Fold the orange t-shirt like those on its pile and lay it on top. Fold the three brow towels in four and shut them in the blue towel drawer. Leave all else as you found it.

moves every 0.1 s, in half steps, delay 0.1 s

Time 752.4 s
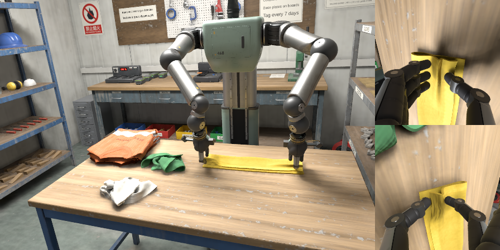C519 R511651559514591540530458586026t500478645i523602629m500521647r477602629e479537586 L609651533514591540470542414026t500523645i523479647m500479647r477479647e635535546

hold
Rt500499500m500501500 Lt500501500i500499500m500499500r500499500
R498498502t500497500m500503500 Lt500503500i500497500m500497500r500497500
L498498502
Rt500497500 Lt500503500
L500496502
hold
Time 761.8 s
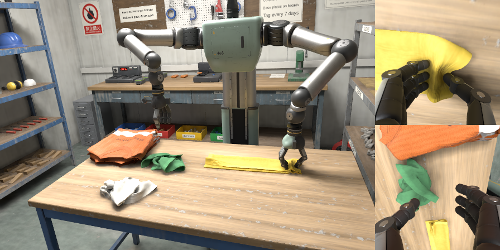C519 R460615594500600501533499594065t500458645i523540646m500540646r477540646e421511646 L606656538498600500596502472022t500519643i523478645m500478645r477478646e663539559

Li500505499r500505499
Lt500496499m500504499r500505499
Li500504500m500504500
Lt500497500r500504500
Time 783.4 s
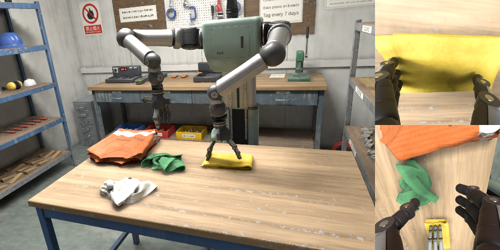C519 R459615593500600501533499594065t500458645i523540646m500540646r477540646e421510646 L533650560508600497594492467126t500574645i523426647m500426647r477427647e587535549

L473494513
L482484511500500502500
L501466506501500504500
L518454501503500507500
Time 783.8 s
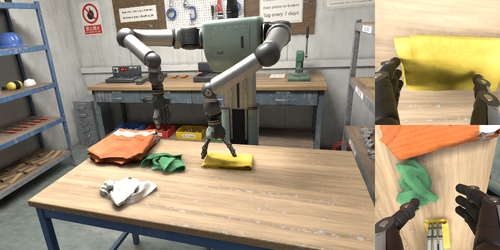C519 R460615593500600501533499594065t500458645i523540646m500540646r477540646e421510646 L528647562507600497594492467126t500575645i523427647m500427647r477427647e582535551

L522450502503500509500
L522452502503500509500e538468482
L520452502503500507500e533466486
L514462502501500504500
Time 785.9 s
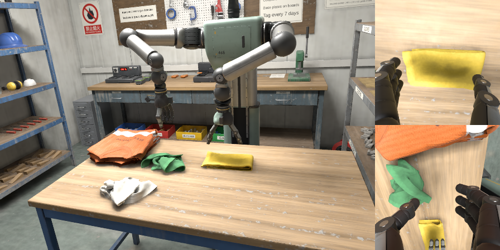C519 R464616603501600501534499594065t500458645i523540646m500540646r477540646e424510655 L537634572500600501594500467126t500575645i523427646m500427647r477427647e598525554

B446504498
B451504498
B462503498
R499502492500500500500 B477501499
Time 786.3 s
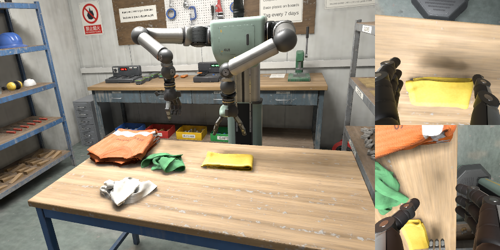C519 R473615627500600500534500594065t500458645i523541646m500540646r477540646e433510677 L546633595500600500594500466126t500575645i523427646m500427647r477427647e606525575

hold
hold
hold
hold
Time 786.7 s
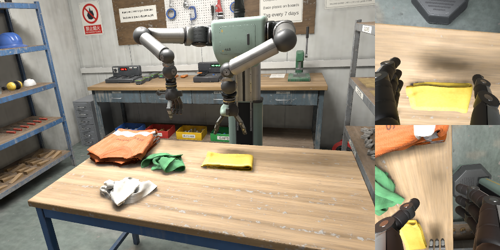C519 R473616629501600500534500594065t500458645i523541646m500540646r477540646e435510682 L547634597500600500594500466126t500575645i523427646m500427647r477427647e608525581

hold
hold
hold
hold
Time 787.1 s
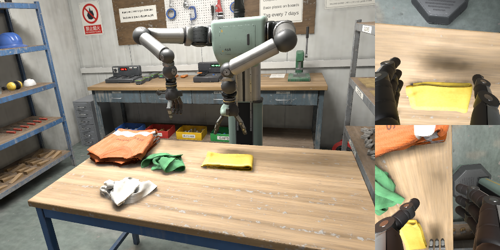C519 R474615630500600500534500594065t500458645i523541646m500540646r477540646e435510683 L547633598500600500594500466126t500575645i523427646m500427647r477427647e608525580

hold
hold
R497500516496500501500 L513496496500512500500t500498500i500503500m500502500r500502500
R492504535491500504500 L522492492500524500500t500499500i500501500m500501500r500501500
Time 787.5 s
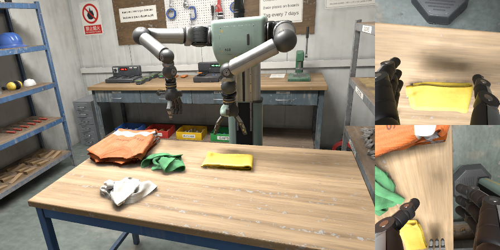C519 R474616629500600500534500594065t500458645i523541646m500540646r477540646e435510682 L547634597500600500594500465126t500575645i523427646m500427647r477427647e608525580

R487506548489500504500 L528490489500530502500t500495502i500503501m500503501r500503501
R484508556489500504500 L531490485500530502500t500499500i500502500m500502500r500502500
R481510562489500504500 L536490480500530500500t500496499i500505500m500504500r500504500
R480512565489498504500e501540608 L541490477500528500500t500496499m500505500r500505500e517492495
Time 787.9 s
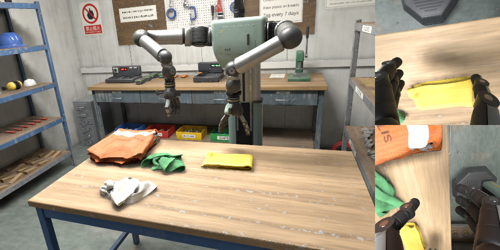C519 R470617640497600492534509594065t500458645i523541646m500540646r477540646e433514697 L553632594500600500584500445124t500572646i523431647m500430647r477430647e613522579

R477514569489498504500e509540618 L543488475500528500500t500493499i500504500e534476492
R472516574491500506500 L547486474500530502500t500496499i500504499m500504499r500504499
R475516571489500504500 L551486475500530500500t500494500i500504500
R476516567489500504500 L552486473500528500500t500497500i500505500m500504500r500504500
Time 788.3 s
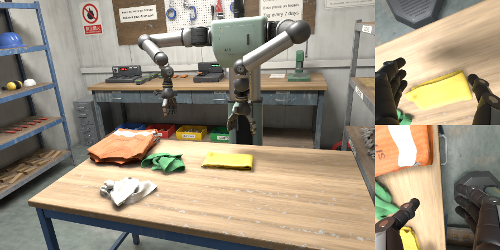C519 R464621655494599484533517593065t500458645i523541646m500540646r477540646e434522723 L562629588500600500569500428112t500565645i523437647m500436647r477436647e622517578

R476518563489500504500 L554488471500528500500t500495500i500505500m500505500r500505500
R477520559489500504500 L554488469498530500500t500497500i500505500m500505500r500505500
R479522549489500504500 L554486469498530500500t500495500i500505500m500505500r500505500
R482524542489500506500t500502500i500498500m500498500r500498500 L556484470500528500500t500492500i500505500m500505500r500505500
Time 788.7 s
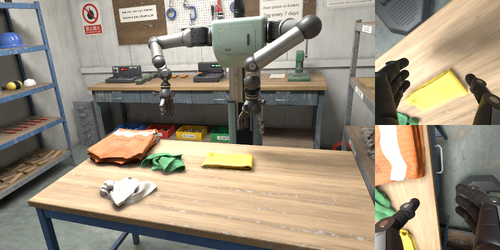C519 R458625668492597476532525591065t500458645i523541646m500540646r477540646e446527750 L574627582500600500552500414102t500561645i523442647m500441647r477441647e633513577

R484530534484500507500t500504500 L556486470500528500500t500491499i500505500m500505500r500505500e554492506
R486538530478500508500t500501500m500499500 L556486470500530500500t500492499i500505500m500505500r500505500e553498508
R487548528476500508500t500501500 L554486471500530500500t500493500i500505500m500505500r500505500
R485554528478500510500t500505500i500497500m500497500r500497500e553516542 L552486473500528500500t500494500i500505500m500505500r500505500e549496509
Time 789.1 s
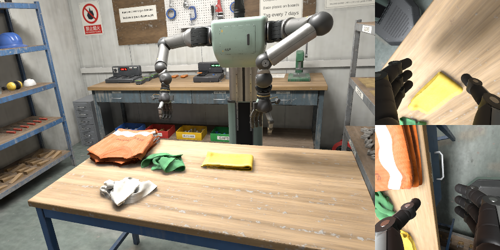C519 R454633674487592464531538587062t500460645i523539646m500539647r477539646e460530767 L585624575500600500532500405088t500552645i523448646m500447647r477447647e645511579

R480540523484500509500t500501500i500499500m500499500r500499500e483462491 L536490480500520500500t500495500i500505500m500505500r500505500e533502508
R490526510489500506500e414418436 L523496488500512498500t500501500i500505500m500505500r500505500
R504524499492498501500t500506499i500496500m500496500r500496500e404436411 L514498490500508498500t500501500i500504500m500505500r500505500
R506524499492500501500t500501500i500499500m500499500r500499500e434470427 L512496492500506500500t500499500m500504500
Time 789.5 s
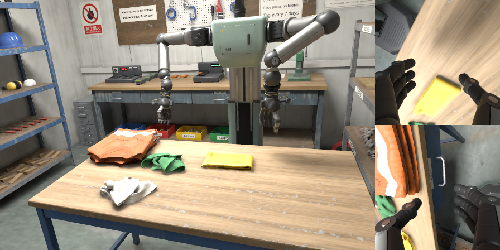C519 R451641678483587454529549583059t500462645i523538646m500538647r477538646e458523765 L592622572500600500518500402079t500549645i523453646m500452647r477452647e653510581

R501520504491500503500t500503500i500499500m500498500r500498500e457490445 L513494494500506502500t500497500
R498516510491500503500t500499500i500499500m500499500e463498447 L517492497498508502500t500500499m500501500e513504504
R500518510493500503500t500500501i500500501e461504444 L519494497498508500500t500496500i500503500m500503500r500503500e514508502
R497530508491500504500t500501500e452520418 L522496492500512500500t500499500i500502500m500502500r500502500
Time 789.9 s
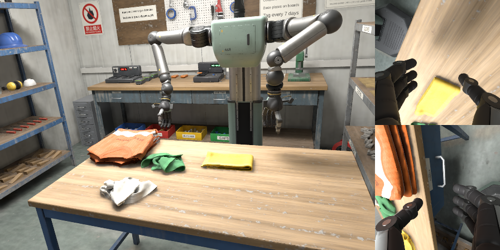C519 R451646679482585450528553580054t500464645i523536646m500536647r477536646e447519751 L595621570500600500513500401075t500548645i523455646m500455647r477455647e656510581

R490550510485500505500t500505500i500498500m500498500r500498500 L530494483500518500500t500496500i500503500m500503500r500503500
R492566513481500507500t500502500 L534492480500524500500t500499500i500501500m500501500r500501500
R489570516478502508500i500499499m500499500r500499500e479612391 L536490480500526500500t500494500i500503500m500503500r500503500
R493570517476502510500t500505499i500497500m500497500r500497500e508628424 L536490482500528500500t500498500i500503500m500503500r500503500
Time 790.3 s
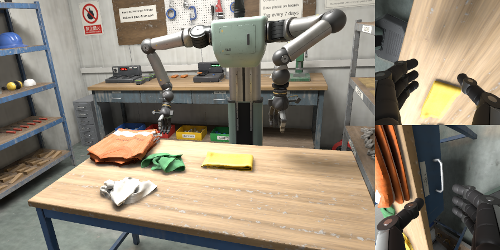C519 R449658681480578441525563574051t500466645i523534647m500534647r477534646e437529730 L601620566500600500498500400071t500546645i523457646m500457647r477457647e661509583

R495564515476502510500t500502500i500498500m500498500r500498500e528626460 L535490486500530500500t500495500i500505500m500505500r500505500e523500508
R495556515476502510500t500504500i500495500m500495500r500495500e541614489 L531490487500530500500t500495500i500505500m500505500r500505500e523510508
R494546511476500510500i500495500m500495500r500495500e548600507 L525494488500528500500i500505500m500505500r500505500
R496532509478502508500t500503500i500498500m500498500r500498500e547578513 L518496491500526500500t500495500i500505500m500505500r500505500
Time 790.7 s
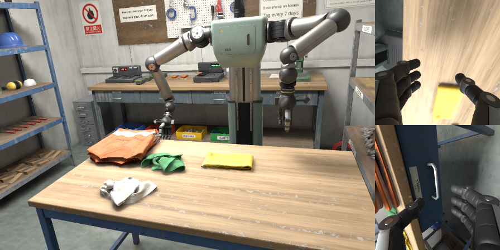C519 R447671684475564428521577561045t500469645i523531646m500531647r477531647e442556720 L607618563500600500476500403061t500541645i523462646m500462647r477462647e666509586

R497516506487502506500t500509498i500496499m500496499r500496499e530544512 L511496496500516500500t500495500i500504500m500504500r500504500
Rt500501500i500499500m500499500r500499500 Lt500499500i500501500m500501500r500501500
Rt500499500i500499500m500499500r500499500 Lt500495500i500502500m500502500r500502500
Lt500499500
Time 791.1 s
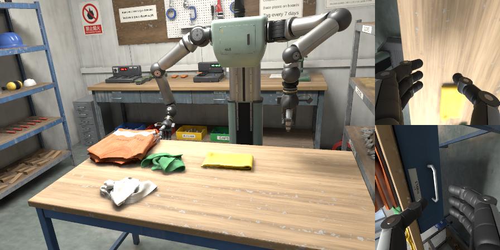C519 R447674685473557422519582554037t500474644i523528646m500528646r477528646e448566722 L609618562500600501467500406054t500537645i523466647m500466647r477466647e668509586

R500500500t500499500i500499500m500498500r500499500 Lt500498500
R499506492t500502500m500499500 Lt500499500
R497512481t500507499i500497500m500497500r500497500e504506501
R495516473t500501500m500498500e506508503
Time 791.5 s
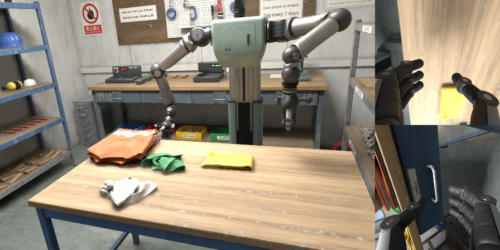C519 R446676683473557423519582554037t500472644i523528646m500527646r477528646e448567722 L609618562500600501467500406051t500535645i523467647m500467647r477467647e668509586

R494520468500500502500t500504500i500497500m500497500r500497500e508512503
R492522464498500502500t500511497i500493499m500493499r500493499e508514499 L502500502
R492524466t500500501i500498500m500497500r500498500e509514497
R492520466t500502500i500499500r500499500e509514494
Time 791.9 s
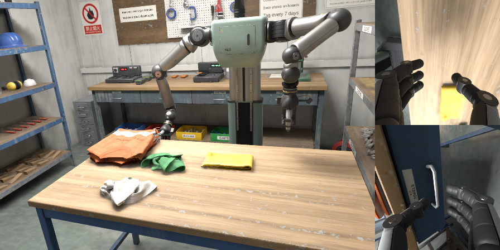C519 R444680676472556422519583553026t500479643i523523646m500523646r477523646e450569722 L609618562500600501467500406050t500535645i523467647m500467647r477467647e668509586

R494518468t500495502i500501501e508514487
R492516474
R494516477
R492514476
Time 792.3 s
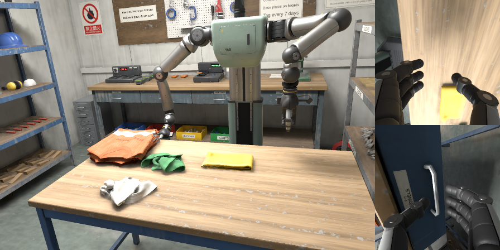C519 R443685669473556422518583553028t500476645i523523647m500522646r477523646e452572720 L609618562500600501467500406050t500535645i523467647m500467647r477467647e668509586

R492512478
R493510481
R495510483
R496508487
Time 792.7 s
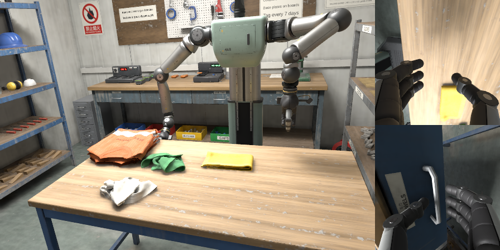C519 R441688664473556422518583553029t500476645i523523647m500522646r477523646e453574718 L609618562500600501467500406050t500535645i523467647m500467647r477467647e668509586

R497506491
hold
hold
R500498500t500502500i500497500m500498500r500499500
Rt500501500i500499500m500500501
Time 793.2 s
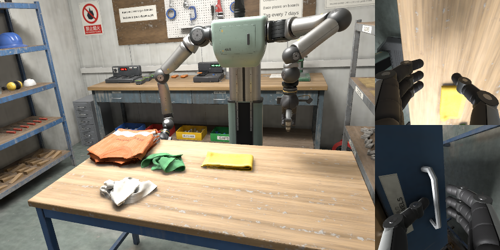C519 R440689663472556422519583553029t500475645i523523647m500522646r477523646e454575717 L609618562500600501467500406050t500535645i523467647m500467647r477467647e668509586

Rt500509497i500496498m500496499r500497499
Rt500502500i500498500m500499500r500500501
Ri500499500
Rt500508498i500496500m500495499r500496500
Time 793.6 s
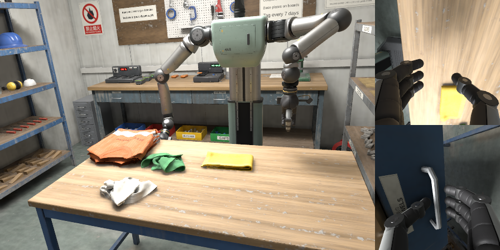C519 R440689662472556422519583553023t500479644i523520646m500520646r477522647e454575717 L609618562500600501467500406050t500535645i523467647m500467647r477467647e668509586

Rt500500501i500499500m500499500r500499500
Rt500503500i500496500m500496500r500496500
Rt500499501i500501500m500501500r500499500
Rt500509497i500495499m500495499r500494499
Rt500501500i500499500m500499500r500499500
Rt500501500r500499500
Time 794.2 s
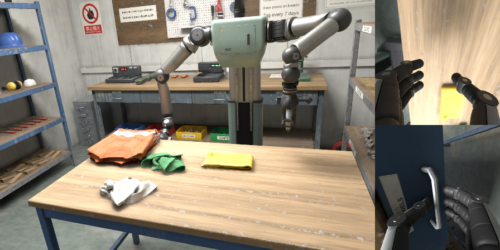C519 R440689662472556422519583553014t500485644i523517646m500516646r477517646e454575717 L609618562500600501467500406050t500535645i523467647m500467647r477467647e668509586

Rt500507498i500496499m500496499r500495499
Rt500499501i500500501m500500501r500499500
Rt500501501i500496500m500497500r500496500
Rt500500501i500500501m500500501r500499500
Rt500513495i500493498m500493498r500493498
Rt500523488i500488495m500488495r500488495
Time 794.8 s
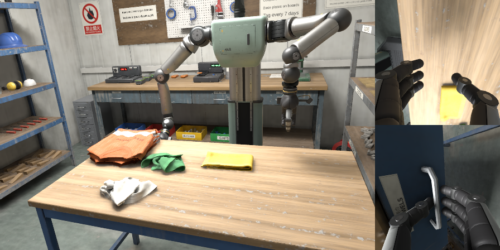C519 R440689662472556422519583553010t500487644i523514646m500514646r477514646e454575717 L609618562500600501467500406050t500535645i523467647m500467647r477467647e668509586

Rt500498501i500499500m500499500r500499501
Rt500502499i500500501m500500501r500501500
Rt500492504i500506503m500506503r500506503
R503498505t500507497i500498499m500498499r500498499
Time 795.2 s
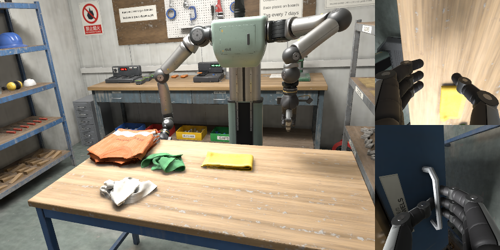C519 R440689662472556422518583553002t500490643i523510646m500510646r477510645e454575717 L609618562500600501467500406050t500535645i523467647m500467647r477467647e668509586

Rt500519490i500491496m500491496r500491497
Rt500527483i500485493m500485493r500485493
Ri500488495m500488495r500488495
Rt500522486i500489495m500489495r500489495
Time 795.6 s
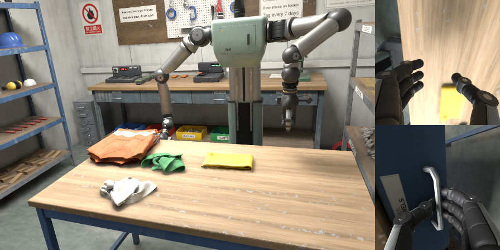C519 R440689661472556422518583553000t500496641i523506644m500506644r477506644e454575717 L609618562500600501467500406050t500535645i523467647m500467647r477467647e668509586

Rt500518489m500490496r500491496
hold
hold
Rt500519489i500491496
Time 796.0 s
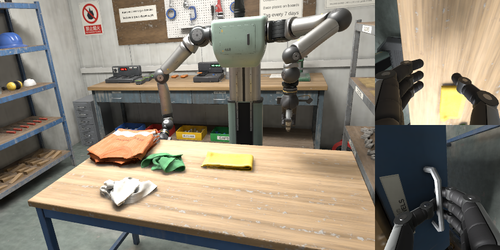C519 R440689661472556422518583553000t500497641i523504643m500508646r477504643e454575716 L609618562500600501467500406050t500535645i523467647m500467647r477467647e668508586

Rm500487494
Rr500491496
Ri500491496
Rt500520488m500486493
Ri500490496
hold
R506500513i500490495r500490496
R507500516m500485493
R509500518
R509500520t500521487i500490495
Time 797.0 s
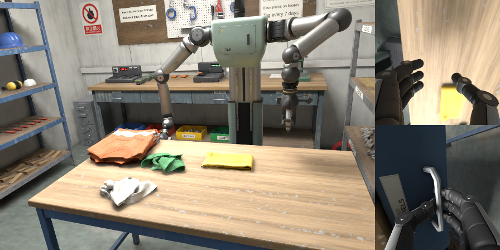C519 R440689661472556422518583553000t500497641i523503644m500508646r477503644e454576717 L609618562500600501467500406050t500535645i523467647m500467647r477467647e668508586

R508500522
R510500524
R510502524r500490495
R510502524
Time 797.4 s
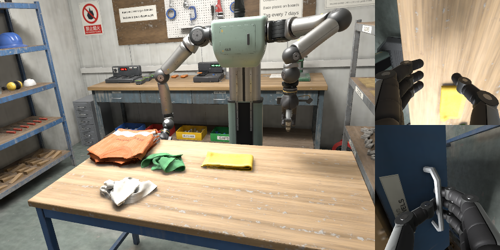C519 R441689663472556422518583553000t500497641i523503644m500509646r477503644e454576717 L609618562500600501467500406050t500535645i523467647m500467647r477467647e668508586

R511502528i500490495
R512500533504500499500
R516500537507500497500
R517500542
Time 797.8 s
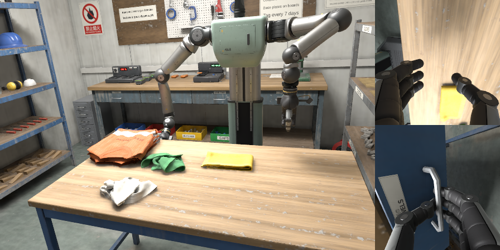C519 R442689667472557423519582554000t500497642i523502644m500509646r477502644e455576719 L609618562500600501467500406050t500535645i523467647m500467647r477467647e668508586

R519500550506500499500
R521500555506500499500
R522500559507498497500
R523500561507498497500
